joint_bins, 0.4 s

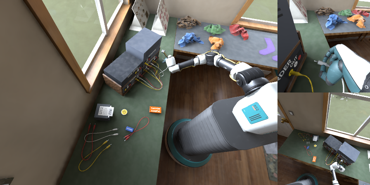R joints -19 64 86 22 -88 162, 254 -723 99, 27 -41 -87, -83 -56 1, 1, tips 17 35 106, 19 56 107, 7 45 63, -11 43 56, -22 42 51. Torso joints 366. Base. Camera 715 83 1054, -13 -46 -88, -98 21 3

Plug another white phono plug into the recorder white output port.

141 127 90 171 190 97 0 128 128 128 128 128 128 128 128 128 128 128 128 128 128 128 128 128 128 128
